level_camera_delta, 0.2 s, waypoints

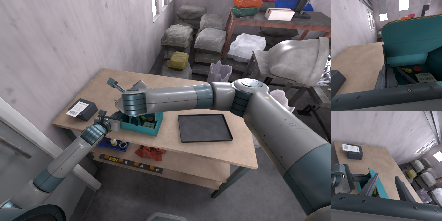R -165 445 507, -29 54 79, 73 -41 55, 60. L -252 638 554, 22 42 88, 97 -2 -23, 2. Base. Camera 738, 0 75 66, 100 0 0

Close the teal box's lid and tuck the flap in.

R490511528498481490500 L500502500499500500501 B500500500
